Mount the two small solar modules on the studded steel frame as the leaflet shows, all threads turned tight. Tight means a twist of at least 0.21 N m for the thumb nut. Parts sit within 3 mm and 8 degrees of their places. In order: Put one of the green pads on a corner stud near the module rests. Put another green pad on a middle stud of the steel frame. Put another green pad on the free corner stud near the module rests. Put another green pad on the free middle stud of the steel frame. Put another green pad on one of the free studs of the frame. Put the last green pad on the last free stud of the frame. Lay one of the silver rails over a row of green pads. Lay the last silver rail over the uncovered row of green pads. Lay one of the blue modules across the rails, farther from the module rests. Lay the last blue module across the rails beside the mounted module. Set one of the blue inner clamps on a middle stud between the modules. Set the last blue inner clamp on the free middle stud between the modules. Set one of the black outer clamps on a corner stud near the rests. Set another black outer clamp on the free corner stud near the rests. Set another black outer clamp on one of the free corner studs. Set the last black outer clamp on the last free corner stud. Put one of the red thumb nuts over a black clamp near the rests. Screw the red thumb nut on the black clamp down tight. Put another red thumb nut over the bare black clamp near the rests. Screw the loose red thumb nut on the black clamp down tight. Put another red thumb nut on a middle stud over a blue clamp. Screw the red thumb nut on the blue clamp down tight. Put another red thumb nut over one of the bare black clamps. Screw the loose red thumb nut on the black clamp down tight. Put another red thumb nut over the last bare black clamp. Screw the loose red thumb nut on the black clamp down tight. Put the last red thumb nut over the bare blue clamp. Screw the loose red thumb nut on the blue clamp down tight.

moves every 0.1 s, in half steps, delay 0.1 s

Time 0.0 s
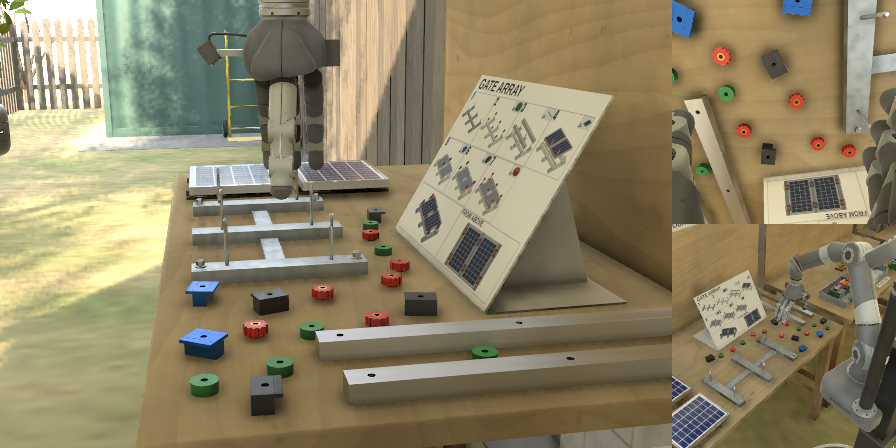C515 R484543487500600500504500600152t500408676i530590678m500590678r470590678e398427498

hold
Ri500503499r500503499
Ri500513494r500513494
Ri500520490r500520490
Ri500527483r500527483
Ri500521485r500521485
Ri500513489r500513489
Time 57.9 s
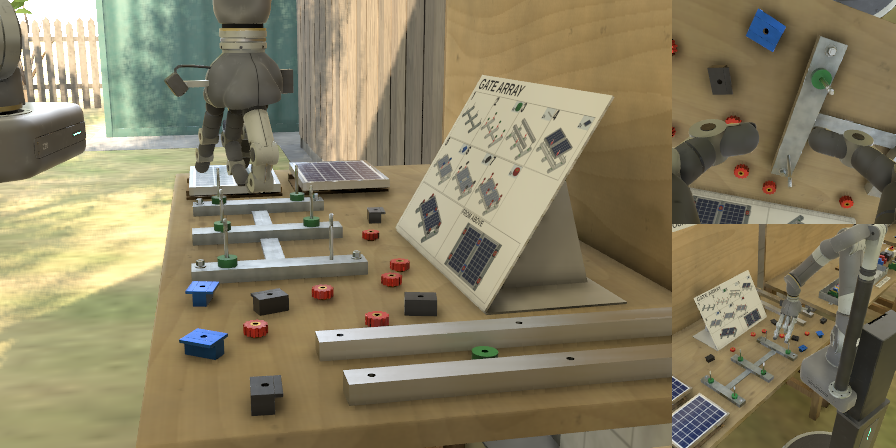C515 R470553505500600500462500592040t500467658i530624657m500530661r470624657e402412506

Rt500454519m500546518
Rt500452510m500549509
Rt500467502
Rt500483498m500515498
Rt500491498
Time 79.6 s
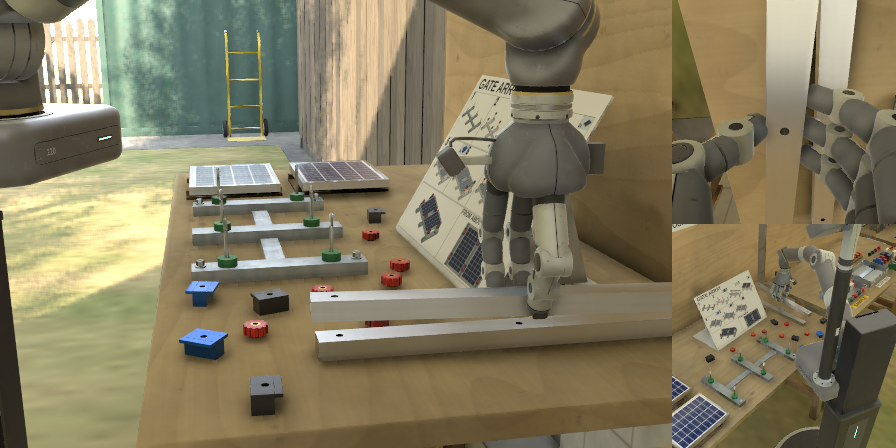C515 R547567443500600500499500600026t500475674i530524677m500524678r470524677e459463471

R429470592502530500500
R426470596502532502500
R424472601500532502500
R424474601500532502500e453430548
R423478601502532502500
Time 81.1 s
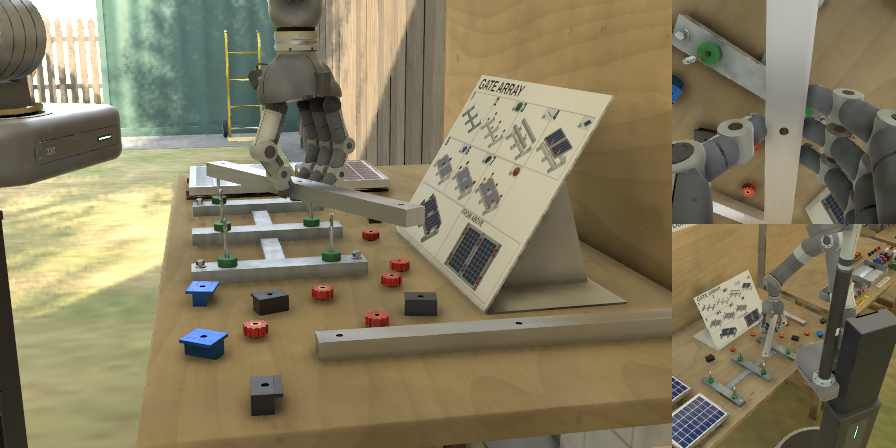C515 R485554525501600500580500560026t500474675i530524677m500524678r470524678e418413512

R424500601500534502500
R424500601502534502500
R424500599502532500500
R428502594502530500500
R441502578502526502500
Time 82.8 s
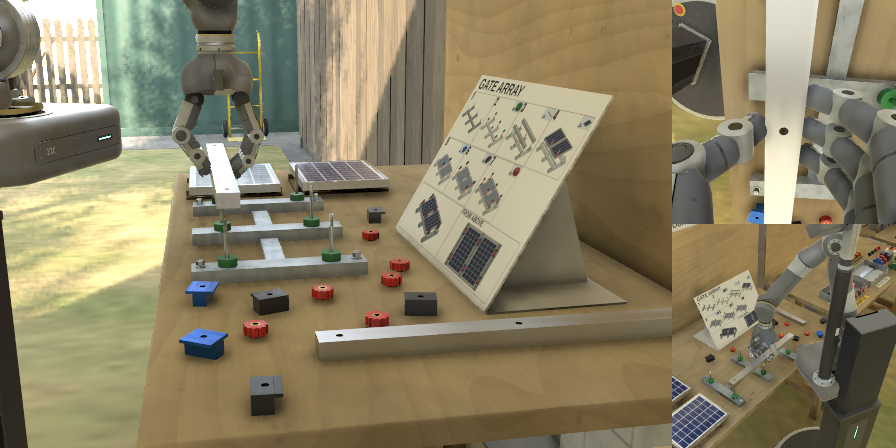C515 R454555566500600500598500517026t500474675i530524677m500524678r470523678e406409526

R500518498
R500516498502502500500
R498508498
hold
hold
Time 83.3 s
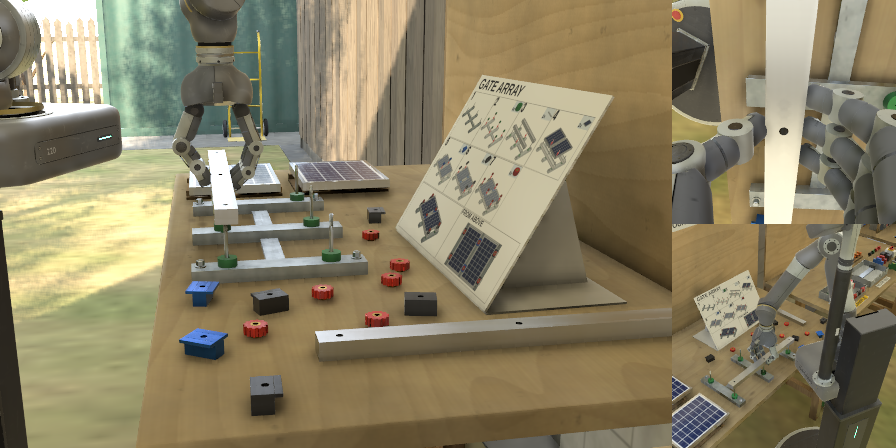C515 R453559565500600502599500516026t500474675i530524677m500524678r470523678e410410526

R500498500
hold
R500500500
R500506500
R500510498
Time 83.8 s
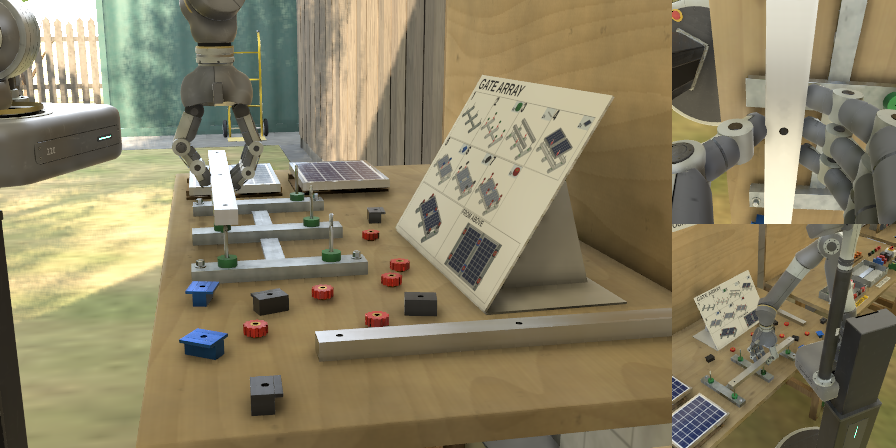C515 R453560566500600502599500516026t500474675i530524677m500524678r470523678e410410526

R500510498
R500506500
hold
hold
hold
R498512500
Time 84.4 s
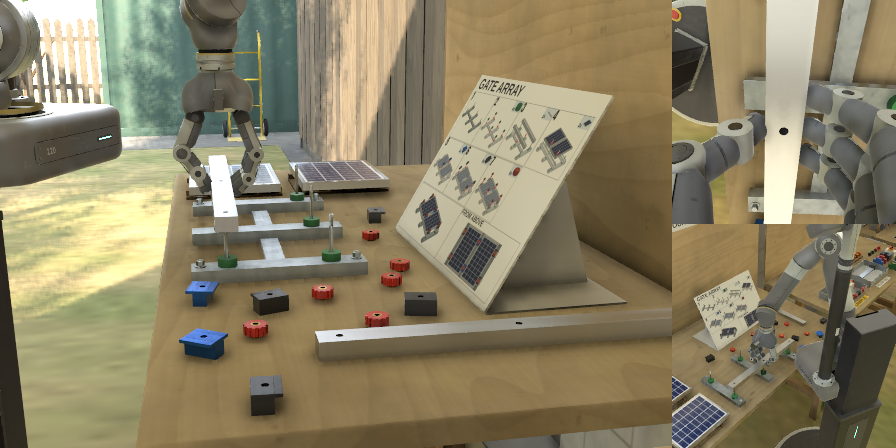C515 R454562565500600502599500516026t500474675i530524677m500524678r470523678e413411527

R500528500
R500538500
R500542500
R498538500
R500530498
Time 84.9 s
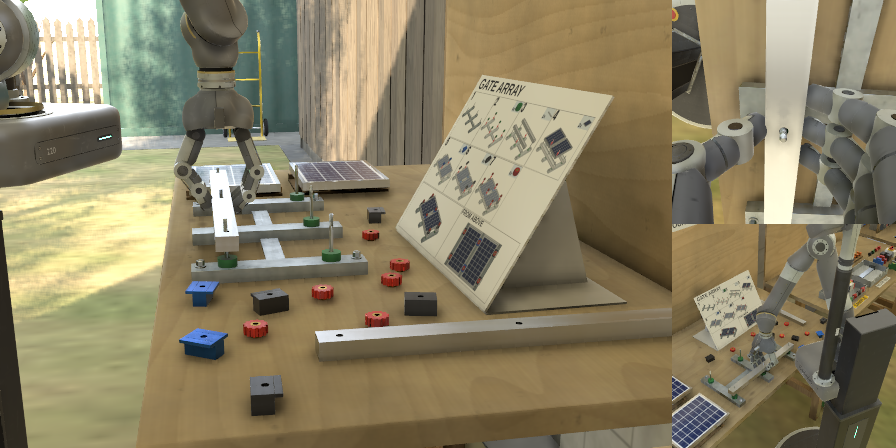C515 R453570566500600502599500516026t500474675i530524677m500524678r470523678e421414530

R500516498
hold
hold
R500504500t500517494i500491498m500490497r500490497
Rt500506498i500497499m500496499r500497499
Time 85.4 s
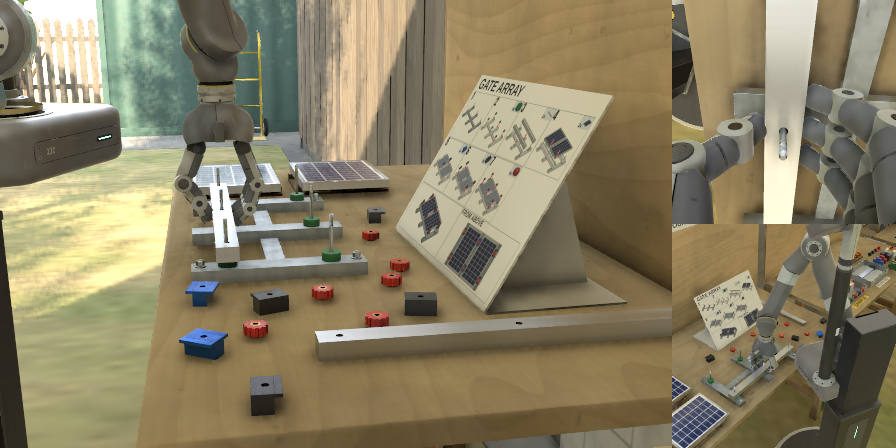C515 R454574565500600502599500516026t500474675i530524677m500524678r470523677e425416532

Rt500499500i500501500m500501500r500501500
Rt500498500i500502500m500502500r500502500
Rt500497500i500503500m500503500r500503500
Rt500496500i500504500m500504500r500504500
Rt500493500i500507500m500507500r500507500
hold
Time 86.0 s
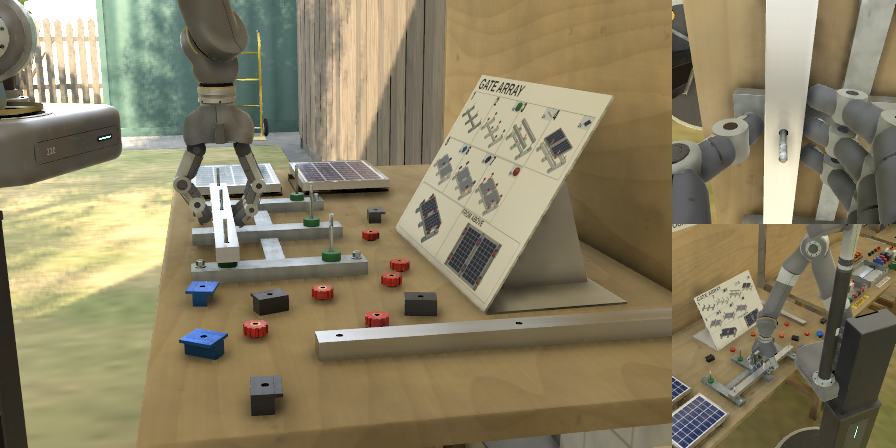C515 R454575565500600502599500516035t500469675i530528677m500528678r470528678e425417532

Rm500504500r500504500
hold
R500496500m500501500r500501500
R500482500
R500462498
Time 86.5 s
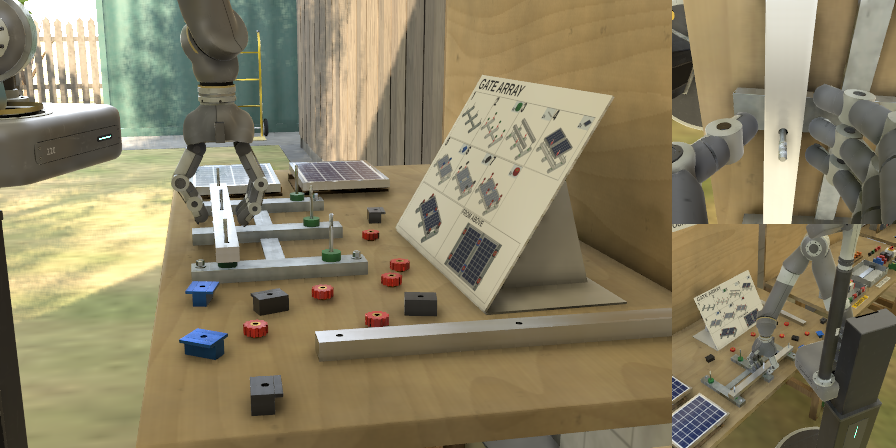C515 R454574565500600502599500516045t500464675i530533677m500533678r470533678e425416532

R508436489500506500500
R522420472500512500500
R548440444500522500500
R572470418498534502500
R584488404498540502500
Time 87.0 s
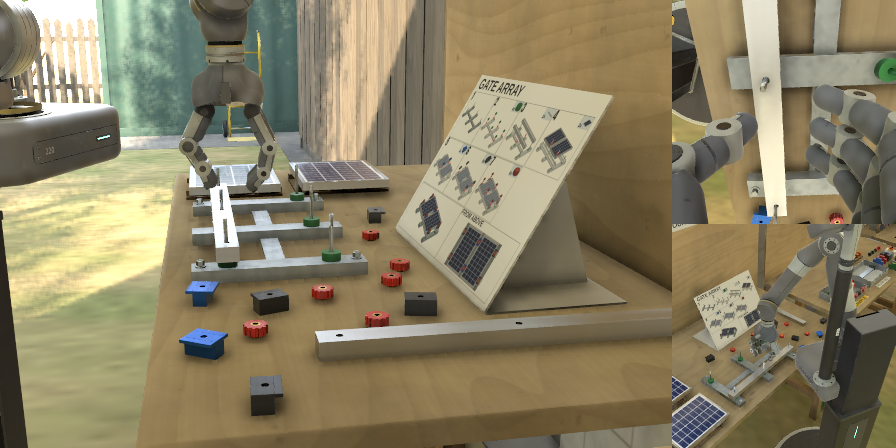C515 R461558556501600502600499503045t500464675i530533677m500533678r470533678e411410524

R586490402500540500500
R582490402500540500500
R582492404498540500500
R582496404498538500500
R582500404498538498500
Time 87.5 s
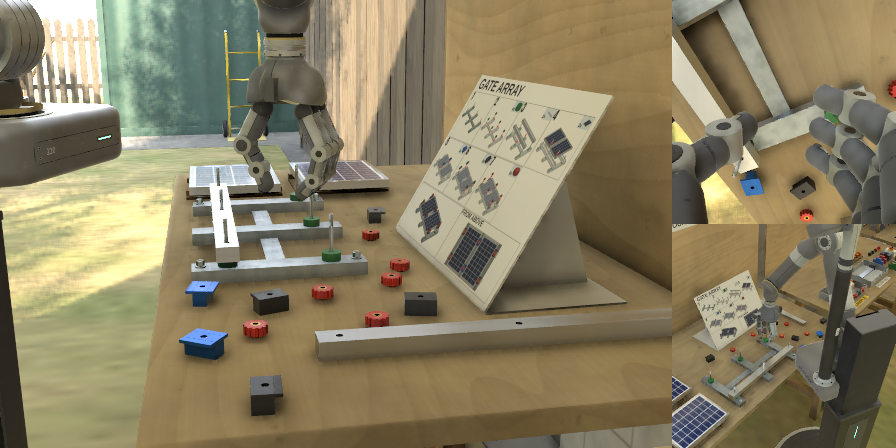C515 R485556530500600502594501465045t500464675i530533677m500533678r470533678e419413517

R582504404498540498500
R582508404498540498500
R584512404498540498500
R583514406498538498500
R583516406498538500500
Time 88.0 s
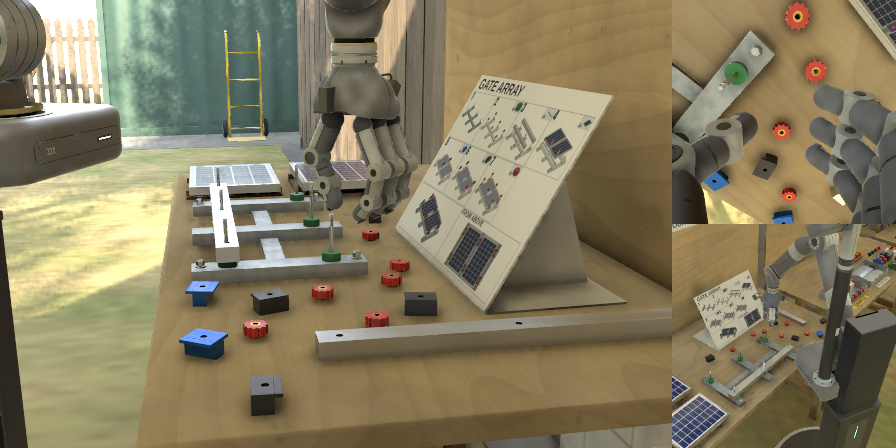C515 R508558503500600501574500432045t500464675i530533677m500533678r470533678e434420509

R583518406500538500500
R583522406500538498500e559556461
R581522407498538498500e557560463
R581524407498538498500
R581526409498538498500
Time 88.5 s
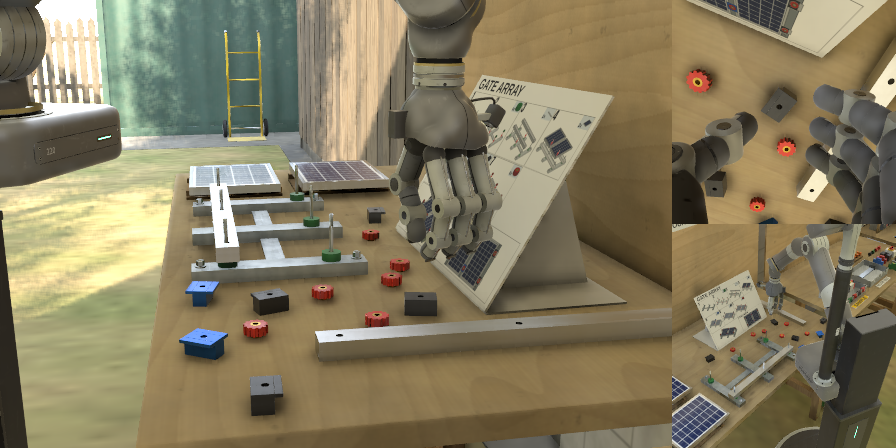C515 R531563477499600500544501410045t500464675i530533677m500533678r470533678e452436499

R578526413500538498500
R571522420499534496500
R551518439497524496500
R533512465498514498500
R516504485
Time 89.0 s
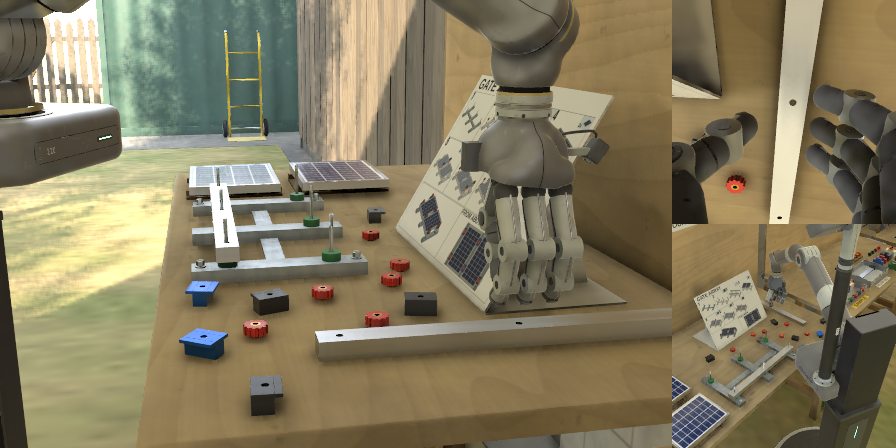C515 R549570456499600500516500401045t500464675i530533677m500533678r470533678e466457490

R504500497500502498500
hold
hold
R502512500
R500528498
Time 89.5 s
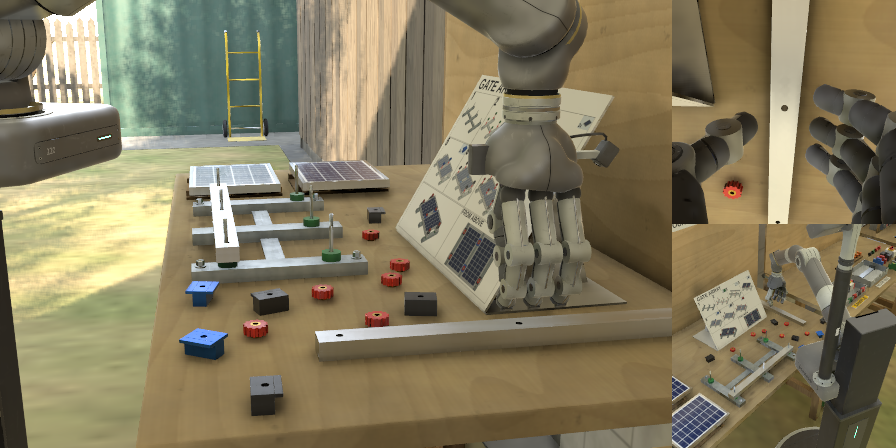C515 R550570455500600500514500401045t500464675i530533677m500533678r470533678e467460490

R500544498
R500552498
R500542500
R498526500
R498510500
